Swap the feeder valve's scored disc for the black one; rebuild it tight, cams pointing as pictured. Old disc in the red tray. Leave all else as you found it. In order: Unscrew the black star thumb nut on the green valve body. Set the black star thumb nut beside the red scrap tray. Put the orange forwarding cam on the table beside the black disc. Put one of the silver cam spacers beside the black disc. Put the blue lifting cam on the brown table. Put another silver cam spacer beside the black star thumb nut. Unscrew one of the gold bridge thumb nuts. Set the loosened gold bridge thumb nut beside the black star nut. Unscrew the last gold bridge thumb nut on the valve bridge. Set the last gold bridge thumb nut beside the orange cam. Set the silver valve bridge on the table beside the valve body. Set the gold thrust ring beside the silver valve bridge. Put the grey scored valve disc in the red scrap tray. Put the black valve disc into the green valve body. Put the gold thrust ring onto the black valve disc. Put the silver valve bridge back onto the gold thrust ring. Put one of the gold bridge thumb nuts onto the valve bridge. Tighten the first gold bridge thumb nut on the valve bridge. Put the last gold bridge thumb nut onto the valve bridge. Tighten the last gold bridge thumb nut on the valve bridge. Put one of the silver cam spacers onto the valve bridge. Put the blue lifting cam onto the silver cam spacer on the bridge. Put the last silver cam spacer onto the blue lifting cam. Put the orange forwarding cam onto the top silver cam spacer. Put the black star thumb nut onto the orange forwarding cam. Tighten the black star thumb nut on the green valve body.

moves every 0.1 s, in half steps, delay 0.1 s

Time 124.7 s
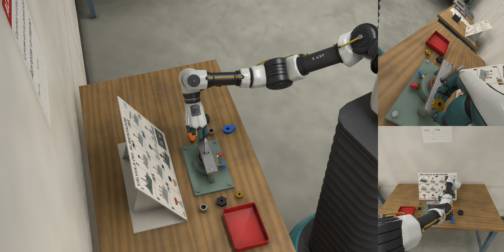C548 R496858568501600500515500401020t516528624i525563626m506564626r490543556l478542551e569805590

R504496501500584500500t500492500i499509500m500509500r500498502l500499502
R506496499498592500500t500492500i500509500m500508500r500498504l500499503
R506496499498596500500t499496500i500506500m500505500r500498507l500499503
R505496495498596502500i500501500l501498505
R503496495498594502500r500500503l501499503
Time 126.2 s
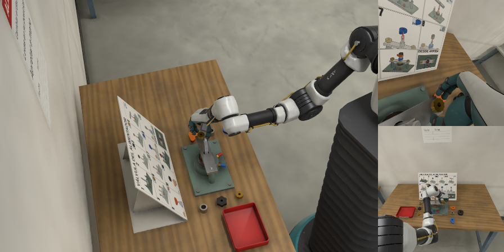C548 R496858568499600499438501578037t515521624i524573626m506573625r490541566l479539559e587826566

R504498497502604498500
R504496499502592498500t500503500i500496500m500496500
R504494499502560498500t500512500i500488500m500488500
hold
R506496499500506500500t501505499i500497499m500497499
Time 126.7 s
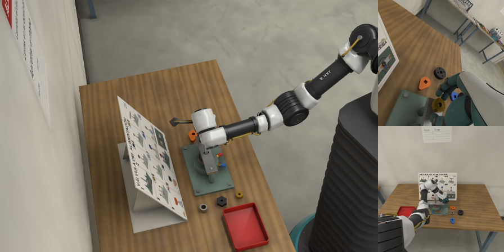C548 R496858568500600500506500600024t515527624i524566626m506566626r490541566l478539560e574814556

R504496499500500500500t502514495i499494497m500494496r500500498l501501498
R504496499500476500500t503525490i498488495m499489494r500500497
R502496500500442500500t503529488i498485495m499487494l501500497
R502494500500412500500t502528489m499488495r500500497l501500497
R502494500500394500500i498485495r500500497
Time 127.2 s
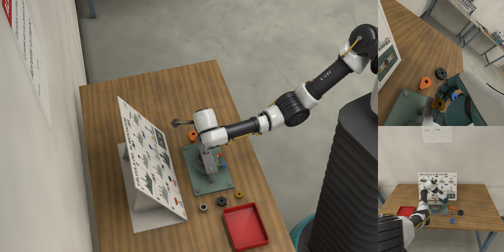C548 R496859567500600500482500598018t516531623i524564625m505563624r490541563l479539557e581821561

R502494500500386502500l500500498
R502494500500384502500r500500497l500500498
R502494500500384502500
R502494500500384500500r500501497l500501498
R502494500500382500500
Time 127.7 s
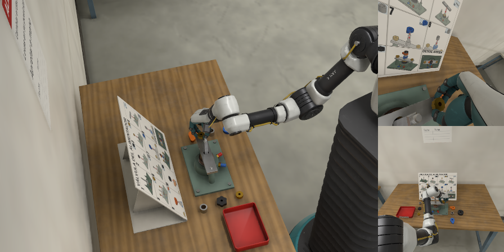C548 R496858568500600500408500540017t516531623i524564625m505562624r490540559l479539554e595829583

R502494498498384500500
R502494498498388500500i497485495r500501498l500501499
R502496498498392500500
R502496498498400500500
R500494498498404498500
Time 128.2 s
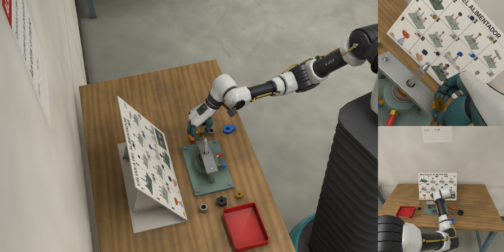C548 R497858568500600501415500447017t515531623i524564625m505562624r490542557l478541552e591818605

R500496498498406498500r499501499l500501499
R500496500500404498500
R502496500500406500500
R502496498500408498500
R502496498500412498500
